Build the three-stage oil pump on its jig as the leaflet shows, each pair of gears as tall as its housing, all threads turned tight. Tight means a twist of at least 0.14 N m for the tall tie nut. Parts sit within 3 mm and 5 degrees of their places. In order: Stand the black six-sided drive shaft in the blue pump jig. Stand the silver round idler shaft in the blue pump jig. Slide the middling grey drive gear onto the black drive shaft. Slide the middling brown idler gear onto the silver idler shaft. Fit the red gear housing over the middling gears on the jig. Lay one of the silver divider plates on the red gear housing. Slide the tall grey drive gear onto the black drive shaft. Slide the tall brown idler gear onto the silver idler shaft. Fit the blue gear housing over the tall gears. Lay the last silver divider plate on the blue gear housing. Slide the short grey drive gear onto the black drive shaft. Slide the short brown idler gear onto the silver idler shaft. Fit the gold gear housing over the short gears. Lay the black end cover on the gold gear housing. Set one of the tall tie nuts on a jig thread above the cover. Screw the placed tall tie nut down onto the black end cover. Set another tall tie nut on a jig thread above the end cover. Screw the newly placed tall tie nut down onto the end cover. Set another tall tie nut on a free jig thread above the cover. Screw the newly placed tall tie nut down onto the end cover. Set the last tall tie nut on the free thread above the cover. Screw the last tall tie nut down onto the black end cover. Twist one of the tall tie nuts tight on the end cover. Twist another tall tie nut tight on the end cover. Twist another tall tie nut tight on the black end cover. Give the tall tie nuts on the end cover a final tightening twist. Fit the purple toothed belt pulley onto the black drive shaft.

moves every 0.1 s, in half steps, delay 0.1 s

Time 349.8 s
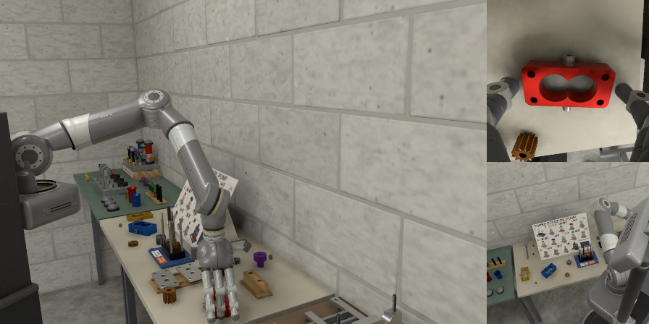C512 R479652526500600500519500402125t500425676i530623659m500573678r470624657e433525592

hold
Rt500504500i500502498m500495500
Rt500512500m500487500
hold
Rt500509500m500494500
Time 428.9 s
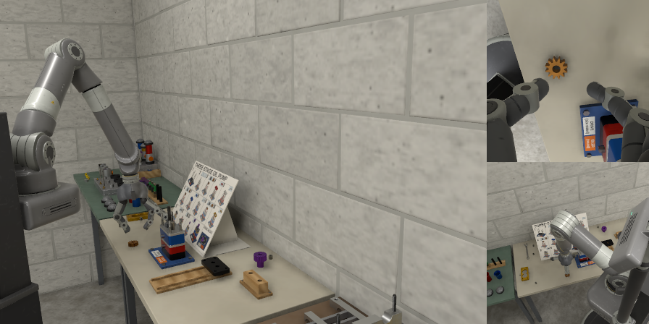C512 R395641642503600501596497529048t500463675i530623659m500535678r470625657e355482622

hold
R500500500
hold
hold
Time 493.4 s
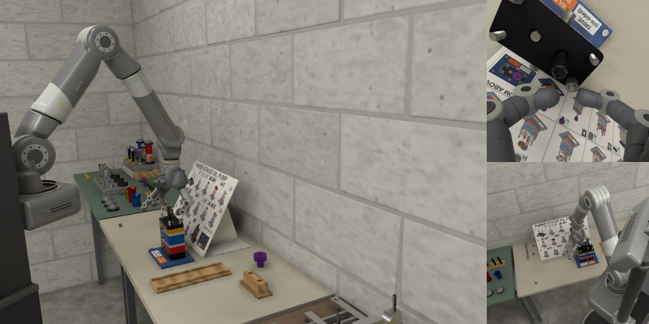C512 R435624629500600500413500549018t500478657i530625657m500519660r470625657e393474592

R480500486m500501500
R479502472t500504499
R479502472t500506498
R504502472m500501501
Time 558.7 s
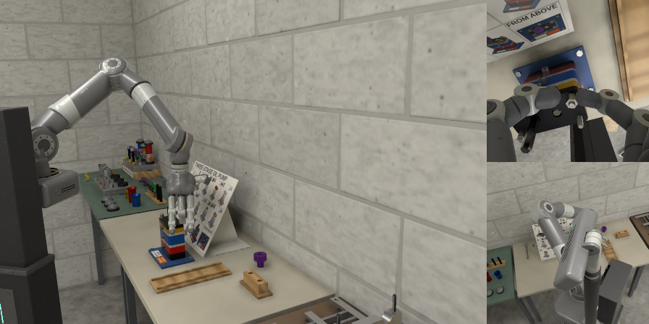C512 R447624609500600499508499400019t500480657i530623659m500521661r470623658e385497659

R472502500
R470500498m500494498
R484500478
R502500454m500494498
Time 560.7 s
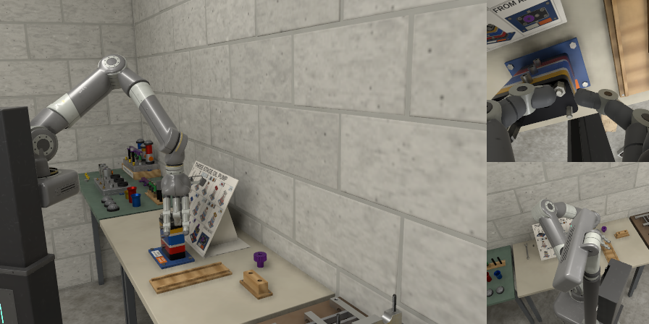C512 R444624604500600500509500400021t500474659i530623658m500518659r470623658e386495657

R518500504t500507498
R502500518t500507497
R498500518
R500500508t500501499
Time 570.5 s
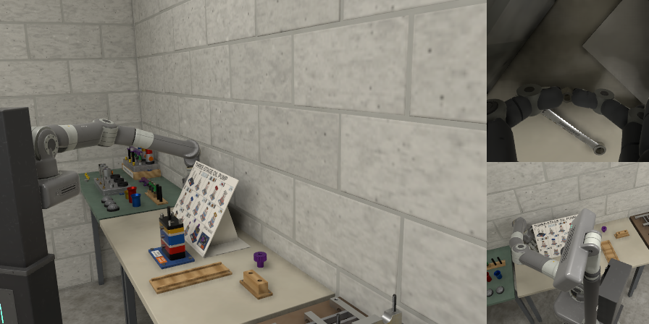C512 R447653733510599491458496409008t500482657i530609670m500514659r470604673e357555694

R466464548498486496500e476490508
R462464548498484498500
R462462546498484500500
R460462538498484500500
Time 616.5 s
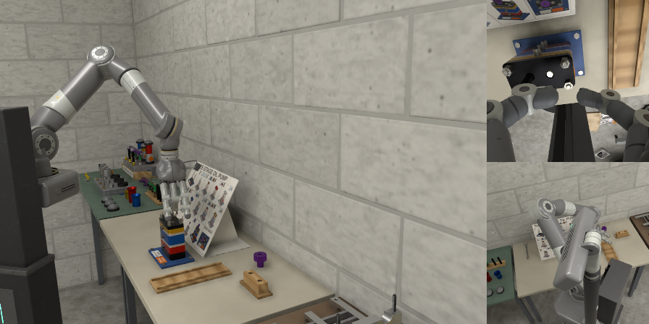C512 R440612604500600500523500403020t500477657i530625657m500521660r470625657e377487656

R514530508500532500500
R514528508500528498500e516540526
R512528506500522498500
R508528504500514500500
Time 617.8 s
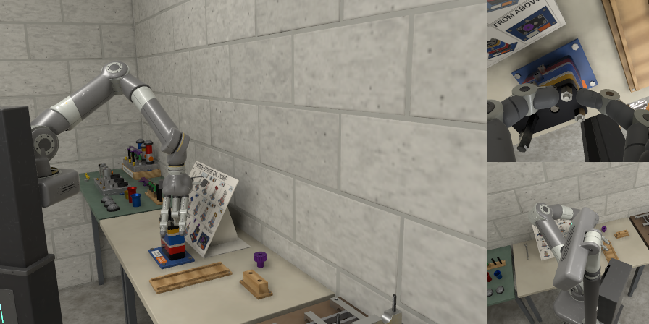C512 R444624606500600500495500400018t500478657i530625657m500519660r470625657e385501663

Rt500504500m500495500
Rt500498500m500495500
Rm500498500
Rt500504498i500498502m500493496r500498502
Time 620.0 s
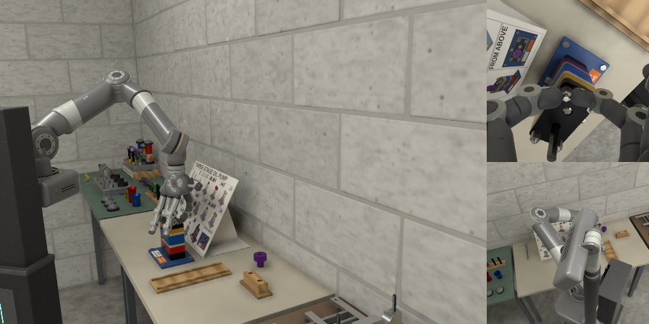C512 R444624606500600500443500418008t500482657i530599675m500513660r470603674e384509669

Rt500496500m500504500r500499500
Rt500494500i500510493m500507500r500510493
Ri500512493r500514490
Rt500499501i500518487r500515489
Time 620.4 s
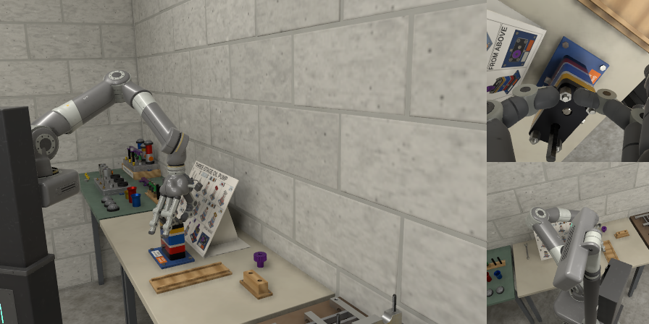C512 R444624606500600500442500418017t500477657i530602674m500518660r470604672e384509669

Ri500513490r500513490
Ri500511491r500509493
Rt500501500i500507494r500506495
hold
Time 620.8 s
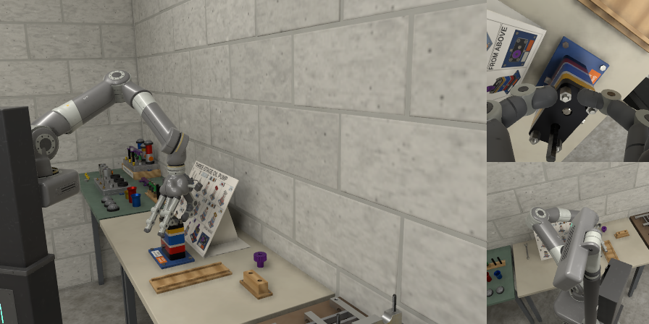C512 R444624606500600500442500418023t500476658i530620661m500521660r470622659e384509669

Ri500502498
hold
hold
R500500500500488500500t500502499i500498502m500497499r500498502
R500500500500474500500t500501500i500501500m500499500r500500499
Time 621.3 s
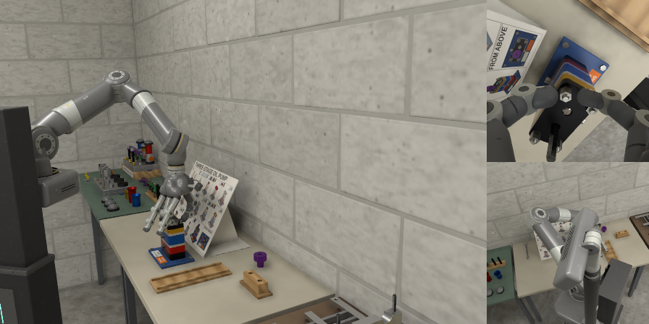C512 R444624606500600500443500418022t500476658i530624657m500521660r470624657e384509669

R500500500500466500500
R500498500500464500500r500501499
R500498500500466500500
R500500500500466500500e500488492
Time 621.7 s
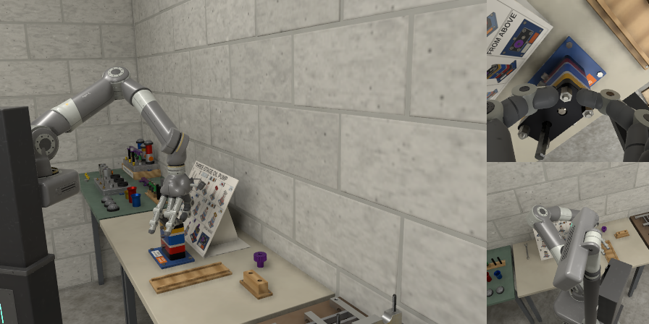C512 R444624606500600500464500407020t500477658i530625657m500520660r470624657e385505667

R500500500500466500500
R500500502500466500500
R500500500500466500500
R500500500500464500500
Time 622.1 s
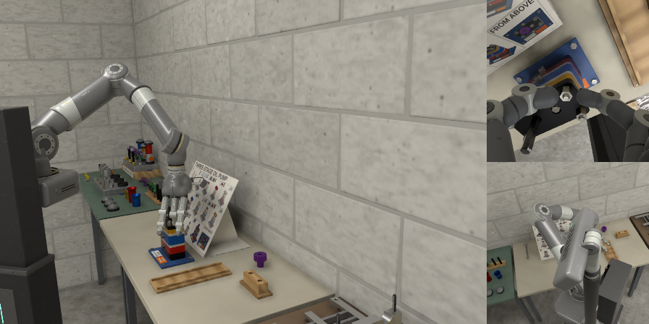C512 R444625606500600500490500401020t500477658i530625657m500520660r470625657e385502664

R502500500500464500500
R502498502500466500500
R500498500500466500500
R498500500500466500500
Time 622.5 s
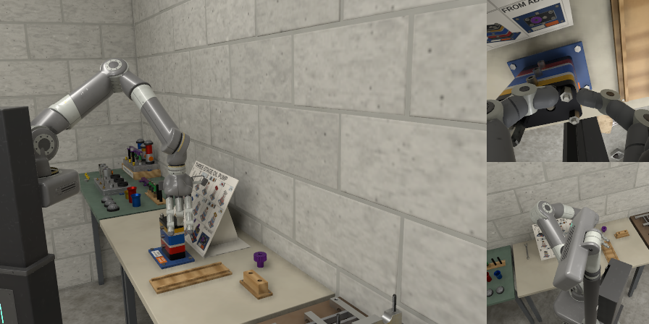C512 R445624606500600500518500402020t500477658i530625657m500520660r470624657e385498660

R500500500500468500500
R500500500500470500500
R500500500500480500500
hold
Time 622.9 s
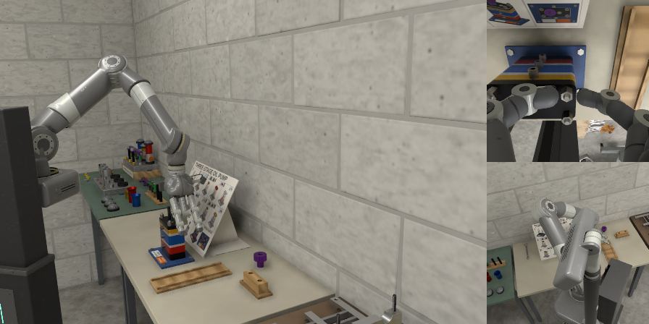C512 R444625606500600500542500409020t500477658i530625657m500520660r470624657e386494657

hold
Rt500504500m500497500
Rt500505500m500495500
Rt500505500m500495500
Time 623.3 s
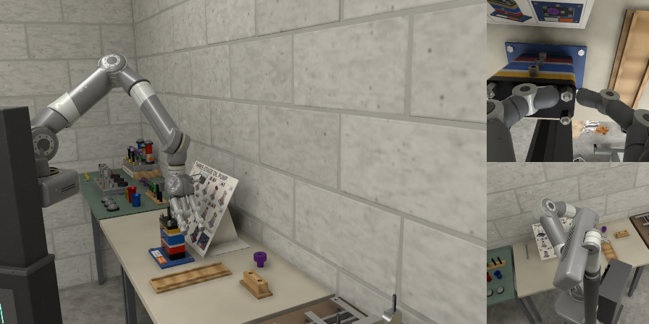C512 R444625606500600500545500411017t500479658i530625657m500519660r470624657e386494656

Rt500504500m500495500
Rt500499500m500495500
Rt500499500m500499500
Rt500504497i500497502m500493496r500497502
R500500500t500510494i500494505m500485491r500493506
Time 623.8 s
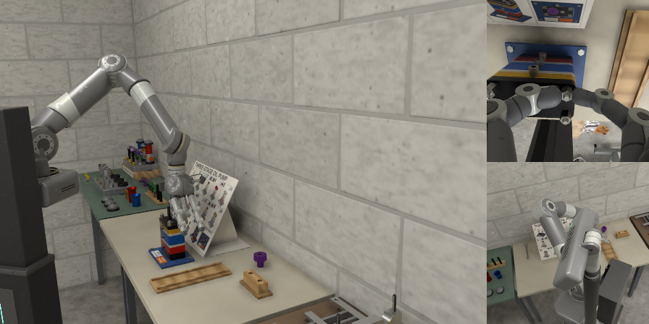C512 R444624606500600500545500411011t500480658i530625657m500514661r470624657e386494656

Rt500514492i500493506m500480487r500492506
R500498500500514500500i500492506r500492506
R500498498500530500500t500511495i500492506m500484491r500492506
R500498498500536500500t500507497i500492506m500489494r500492505
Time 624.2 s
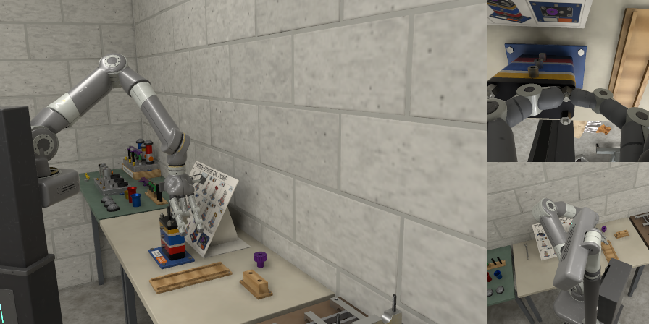C512 R444625606500600500541500409007t500483657i530617663m500513659r470616664e386494657

R500498498500536498500i500492505m500490495r500492505e496520520
R500500498500538498500t500508496i500492505m500487493r500492505
R500500498500538500500t500510495i500492505m500485491r500492505
R500500498500538500500t500511494i500492505m500483490r500492505
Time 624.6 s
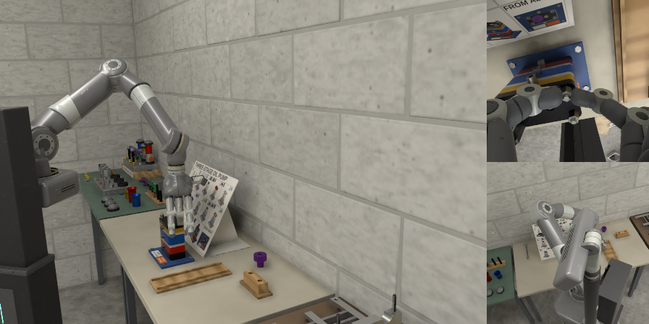C512 R444625606500600500513500401008t500482658i530607670m500513660r470607670e385499661

R500500498500538500500t500510495i500492504m500485491r500491504
R500500498500538500500t500511494i500495502m500483490r500493503
R500500498500536500500t500512493i500497501m500481488
R498500498500522500500t500514492i500497501m500479486
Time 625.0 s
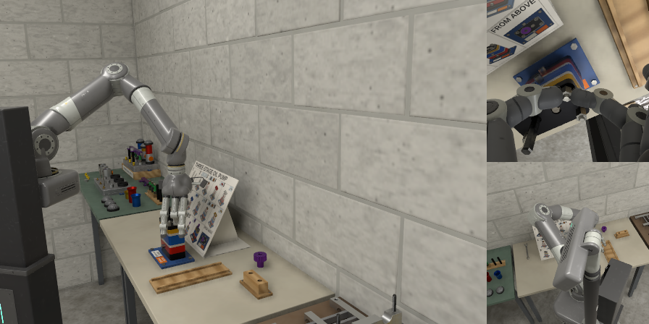C512 R444624606500600500484500401008t500482658i530598675m500513660r470596675e385502665

R498500498500508500500
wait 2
Rt500508496m500487493
Rt500501500m500498500
Rt500499500m500501500
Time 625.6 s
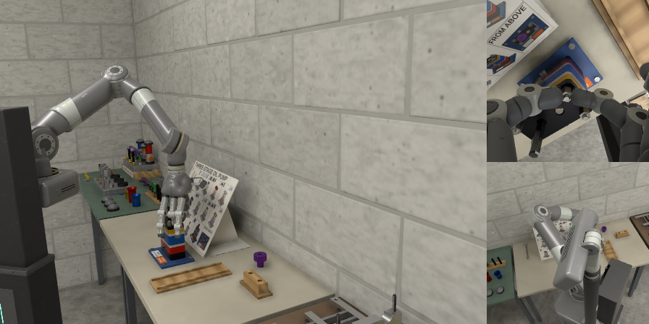C512 R444624606500600500474500403008t500482657i530595676m500513660r470595676e384504666

Rt500497500m500503500
Rt500497499m500503499
Rt500494500i500507497m500507499r500507497
Rt500494501i500518490r500516492
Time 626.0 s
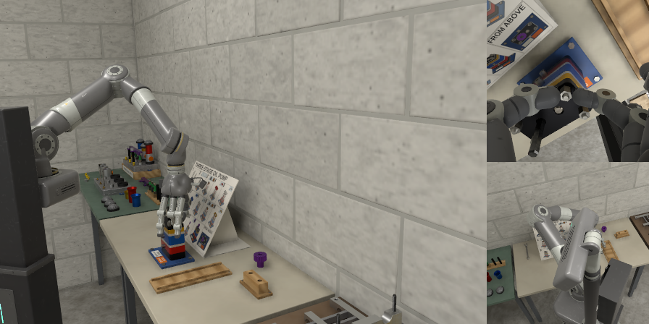C512 R444624606500600500474500403015t500478657i530595676m500516660r470595676e384504666

Rt500496500i500520488m500504500r500517490
Rt500501500i500517488r500516489
Rt500502500i500513490r500515489
Ri500509493
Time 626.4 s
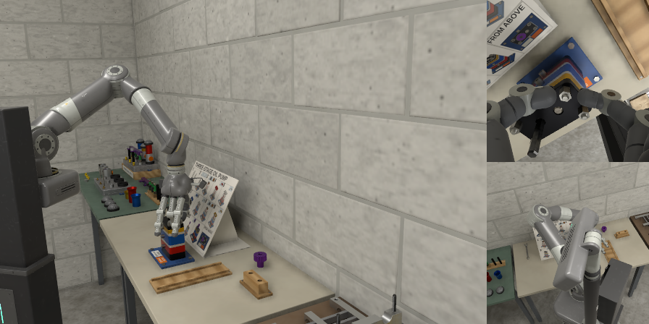C512 R444624606500600500474500403023t500475658i530617663m500521660r470615664e384504666

Rr500506495
Rr500502498
Ri500501499
hold
R500494500
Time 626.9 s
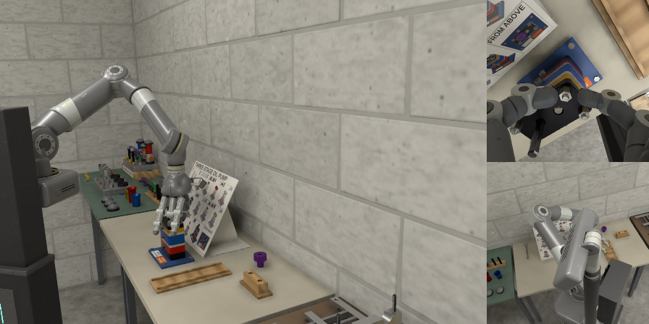C512 R444624606500600500474500403022t500476658i530624657m500521660r470624658e384504666

R500478500500496500500
R500468500500490500500t500501500m500499500
R498468500500482502500t500503499i500495504m500496498r500495504
R500474500500474502500t500501500i500500501m500499500r500501500
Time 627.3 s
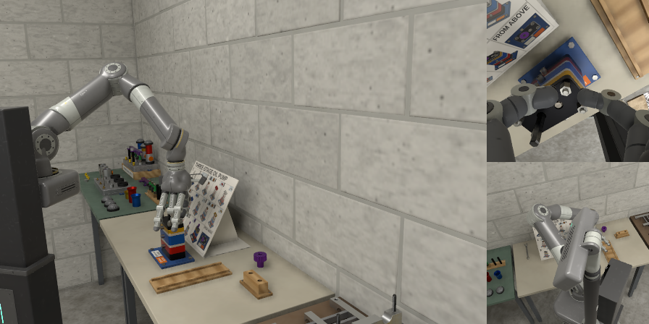C512 R444620606501600500478500402022t500476658i530625657m500521660r470624657e383501665

R502478500500468500500i500501499
R500482500500466500500
R498482500500464500500
R500482500500462500500
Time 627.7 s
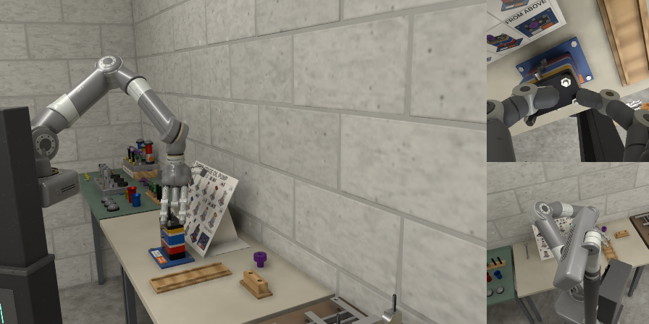C512 R444615606500600500501500400019t500478658i530624657m500520660r470624657e381494661

R500482500500464500500
R500482500500464500500e494478482
R500482500500464502500e494478482
R500482500500464502500e492478480
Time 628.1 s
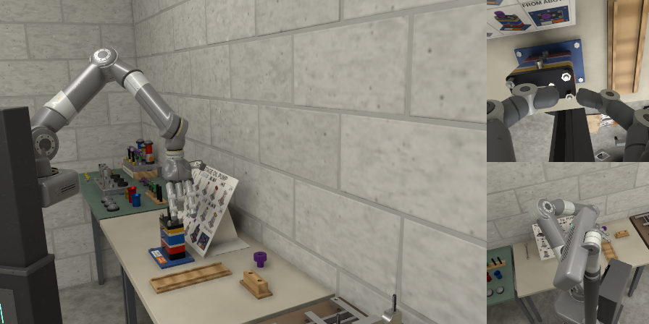C512 R444611606500600500530500405019t500478658i530624657m500520660r470624657e378488657

R500482500500464500500e490476478
R498484500500462500500e490476478
R498484502500462500500
R496486504500464500500
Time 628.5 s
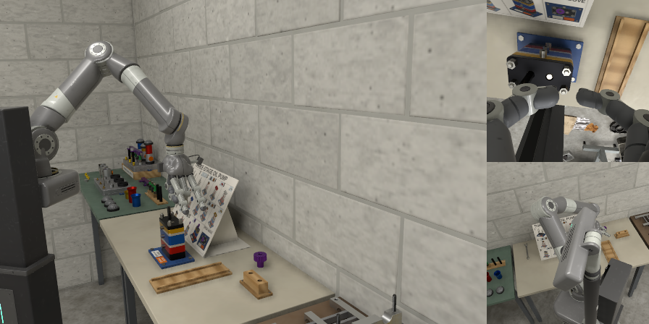C512 R444607606500600500556500417019t500478658i530624657m500520660r470624657e376483652

R492490506500464500500
R490492508500464500500
R490494510500464500500
R490496510500464502500
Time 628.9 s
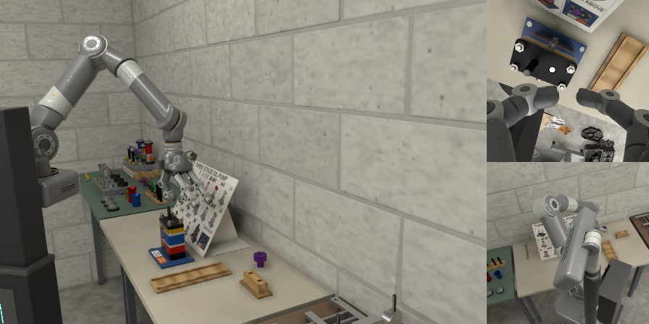C512 R443605607500600500577500437019t500478658i530624657m500520660r470624657e373477647

R488494508500464502500
R490494508500464500500
R488494510500464500500
R488494510500464500500
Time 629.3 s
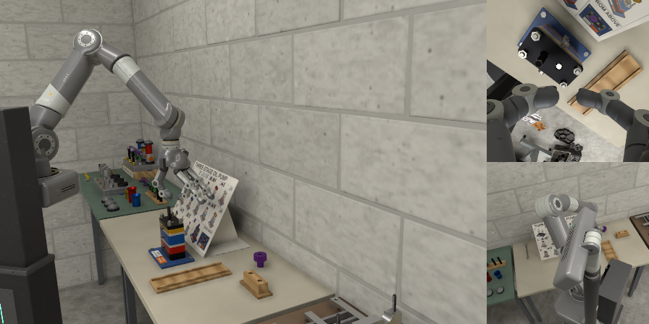C512 R440604609500600500592500461019t500478658i530624657m500520660r470624657e370473643

R490494510500464500500
R490494508500464500500
R490494510500464500500
R488494510500464502500
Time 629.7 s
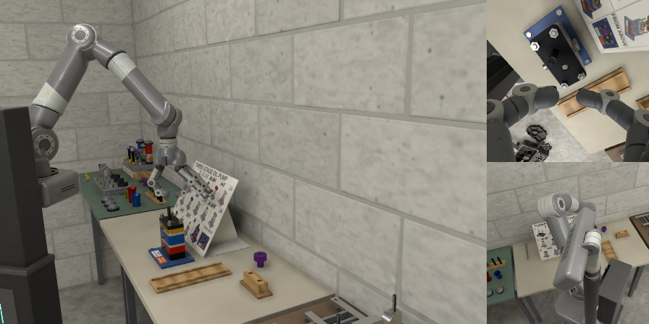C512 R438602611500600500599500489019t500478658i530624657m500520660r470624657e367469638

R488494510500464502500e490490488
R490496510500464500500e488490488
R490496510500464500500e488488484
R488494508500464500500e488488482
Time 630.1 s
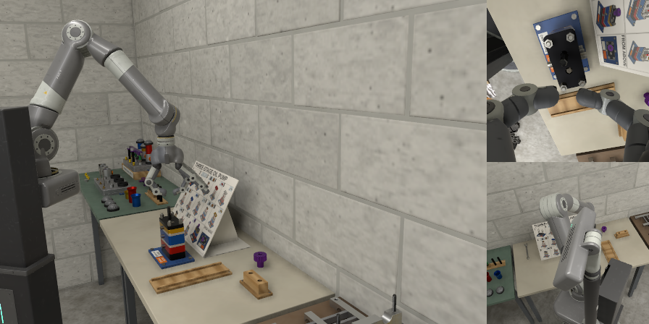C512 R436601614500600500598500518019t500478658i530624657m500520660r470624657e364467635

R488494510500464500500
R490496510500464500500
R490500510500464500500
R488508510500462500500
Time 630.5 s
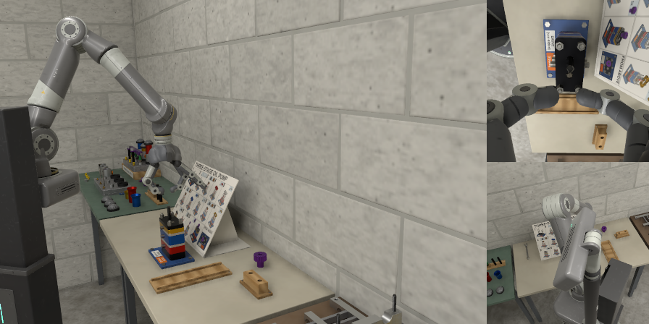C512 R433600616500600500591500542019t500478658i530624657m500520660r470624657e362464631

R488518510500464502500
R490524508500464500500
R490528510500464500500
R490530510500464500500
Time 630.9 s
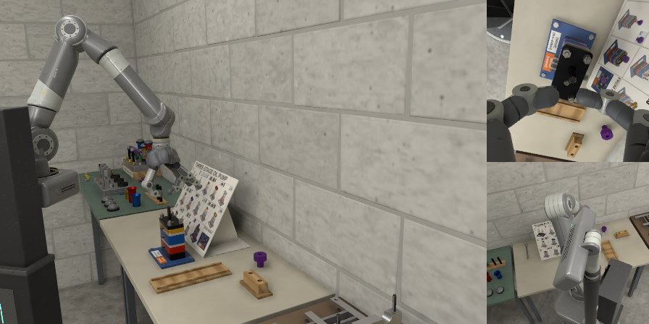C512 R431604618500600500572500569019t500478658i530624657m500520660r470624657e362464629

R488532510500464500500
R488532508500464500500
R490532508502464500500
R490532510502464500500
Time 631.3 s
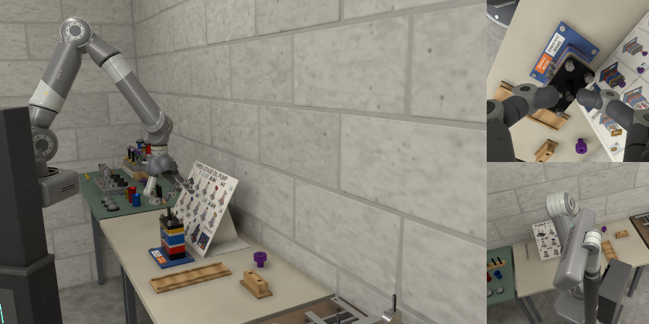C512 R428611620500600499550501587019t500478658i530624657m500520660r470624657e366465629

R490532510500466500500
R490532508500470500500
R492532504500478500500
R496524502500486500500
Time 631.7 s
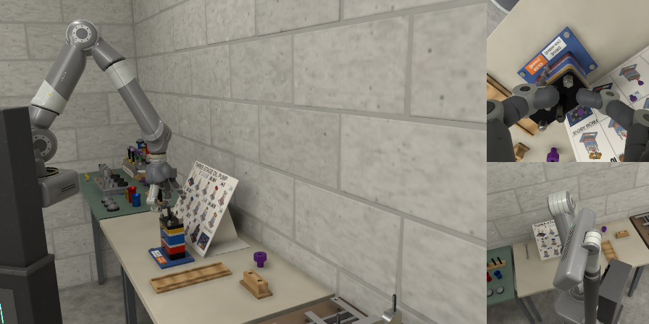C512 R426618622500600500525500597019t500478658i530624657m500520660r470624657e371467629

R498512502
hold
hold
hold
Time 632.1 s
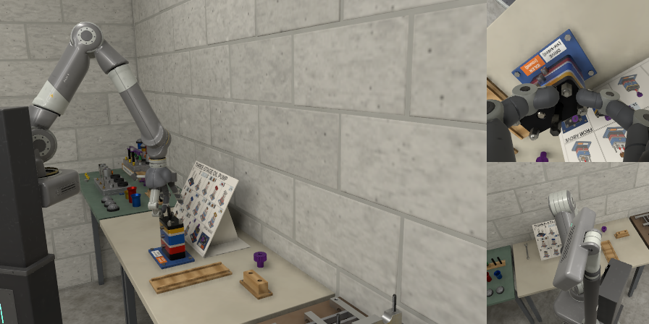C512 R425622623500600500519500598019t500478658i530624657m500520660r470624657e373469629

R500512500
R500522500
R500516500
hold
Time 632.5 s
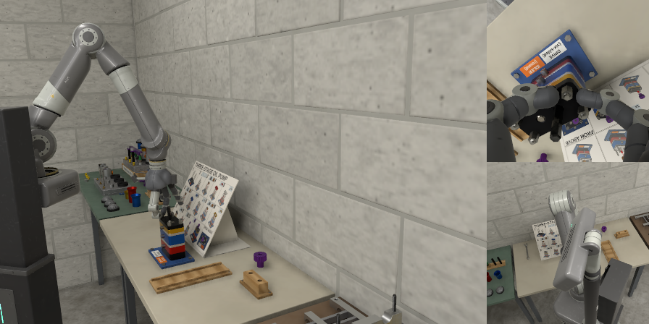C512 R425624623500600500519500598019t500478658i530624657m500520660r470624657e375470629

hold
R500498500500488498500
R502500500500478500500t500504500m500496500
R500500500500484500500t500505500
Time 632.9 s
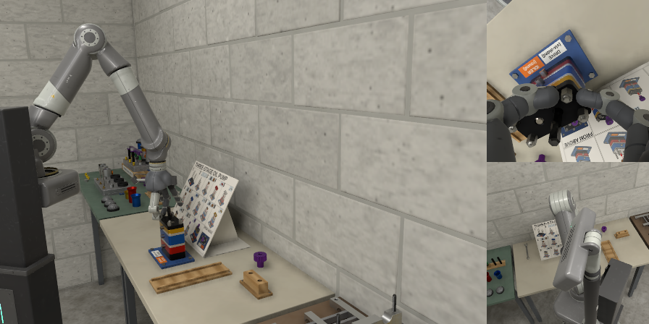C512 R425625623500600500516500599019t500478658i530624657m500520660r470624657e376470629

Rm500495500
Rt500501500m500495500
R500500500t500498500
R500500500t500500499m500499500
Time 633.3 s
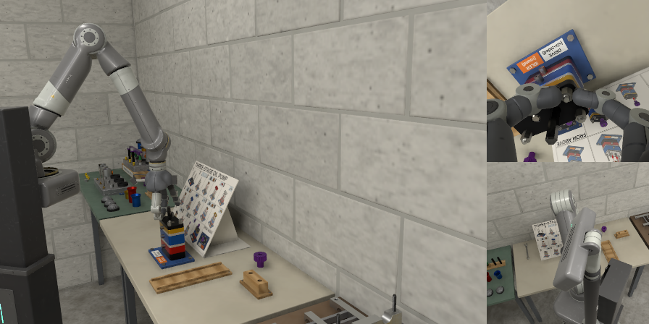C512 R425625623500600500508500600011t500481658i530624657m500515660r470624657e376470628

Rt500505497i500497503m500493496r500497503
Rt500511494i500494505m500485491r500493506
R500500500500504500500t500514492i500493506m500480487r500493506e500502508
R500500500500516500500i500492506r500492506e498502512
R500498502500526500500t500513494i500492506m500479488r500492506
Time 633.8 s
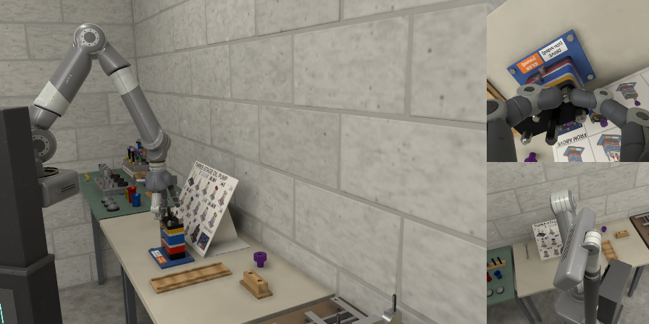C512 R425625623500600500509500600007t500482657i530621660m500513659r470620661e376470629

R502498502500532500500i500492506r500492506
R502500502500534500500t500513493i500492505r500492505
R502500502500534500500i500492505m500480487r500492505
R500500502500532500500i500492505r500492505
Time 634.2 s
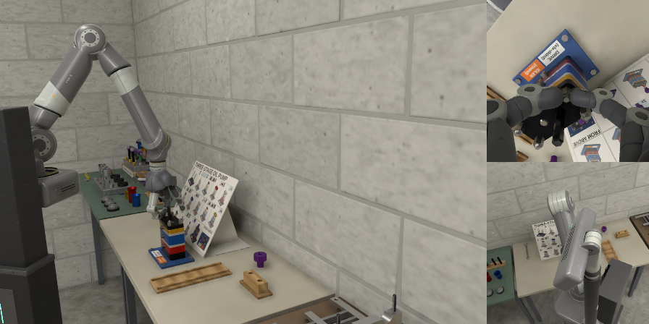C512 R426625623500600500533500594007t500483657i530610668m500512659r470610669e376471631

R500500502500534500500i500492505r500492505
R502500500500532500500i500491504r500493504
R500500500500518500500
Ri500495502
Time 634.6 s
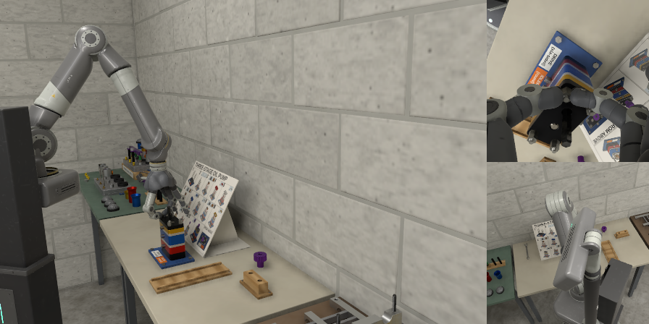C512 R426625623500600500556500583007t500483657i530600674m500512659r470600674e375471634

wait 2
Rt500507497m500489494
Rt500499500i500501499m500499500
Rt500498500m500501500
Rt500497500m500502500
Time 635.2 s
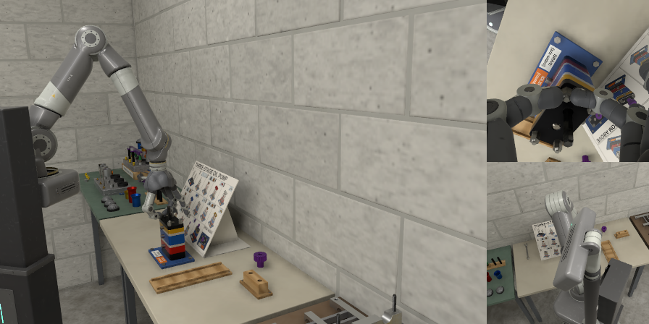C512 R426625623500600500557500582008t500482657i530595676m500513660r470598675e375471634

Rt500497500m500503500
Rt500494500i500508496m500507500r500508496
Ri500514492m500507500r500515491
Rt500498500i500521488m500505500r500515491
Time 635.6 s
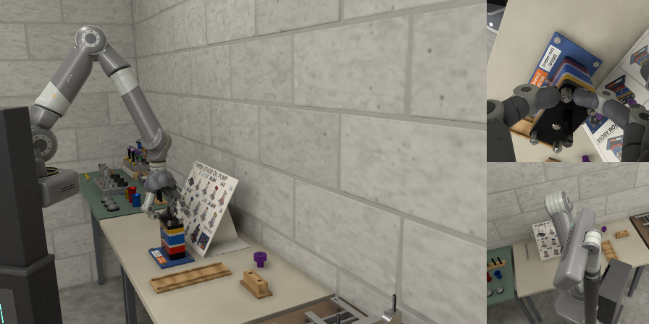C512 R426625623500600500557500582016t500478658i530597674m500517660r470600674e375471634

Rm500502500r500512491
Ri500511493r500510492
Ri500508494r500509492
Rr500508494
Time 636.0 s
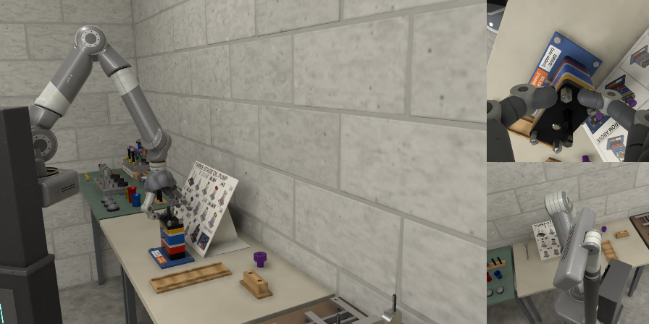C512 R426625623500600500557500582023t500476657i530619662m500522660r470617664e375471634

Ri500503497
hold
Ri500503497
R500500500500494500500t500501500i500503497m500498499
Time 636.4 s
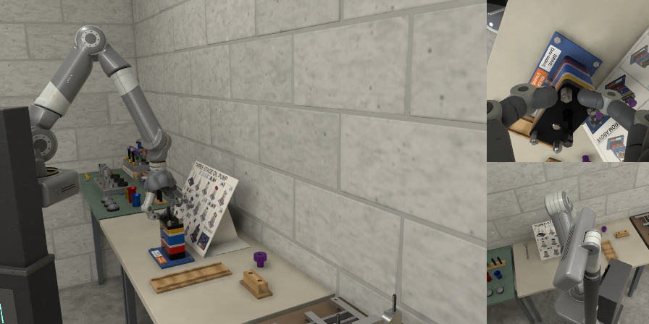C512 R426625623500600500557500582023t500476658i530621660m500522660r470624657e375471634

R500500500500480500500t500503499i500500499m500495498r500495504
R500500500500470500500t500501500i500503497m500498500r500499500
R500500500500468500500i500503497m500501501r500501499
R500500500500466500500i500506495
